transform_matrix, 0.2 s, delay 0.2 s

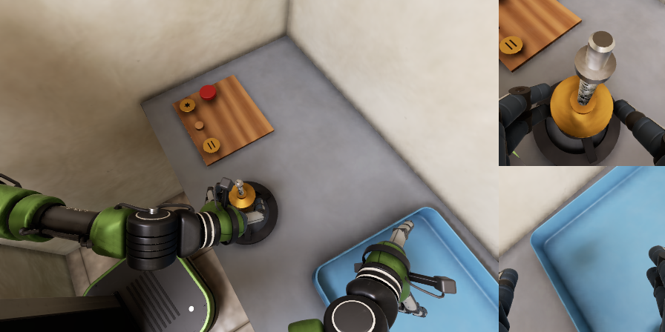R 655 -432 972, 57 -36 -74, -69 -69 -21, 126, tips 0 -75 146, 12 74 147, -12 74 147. L 515 -113 944, 59 31 -74, 47 -88 0, 61, tips 0 40 145, 12 -38 146, -12 -39 147. Base. Camera 428 -285 1522, 24 34 -91, 75 -66 -5
right matrix: 0.436 -0.694 0.574 0.655 -0.629 -0.691 -0.357 -0.432 0.644 -0.205 -0.737 0.972; gripper: 0.126; thumb: 0.000 -0.075 0.146; index: 0.012 0.074 0.147; middle: -0.012 0.074 0.147
left matrix: 0.653 0.473 0.592 0.515 0.354 -0.881 0.314 -0.113 0.670 0.005 -0.742 0.944; gripper: 0.061; thumb: 0.000 0.040 0.145; index: 0.012 -0.038 0.146; middle: -0.012 -0.039 0.147
base: 0.000 0.000 0.000

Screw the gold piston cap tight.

right matrix: 0.436 -0.694 0.574 0.655 -0.629 -0.690 -0.357 -0.432 0.644 -0.205 -0.737 0.972
left matrix: 0.672 0.425 0.607 0.516 0.317 -0.905 0.283 -0.112 0.669 0.002 -0.743 0.943; gripper: 0.040; thumb: 0.000 0.033 0.145; index: 0.012 -0.033 0.146; middle: -0.012 -0.034 0.147
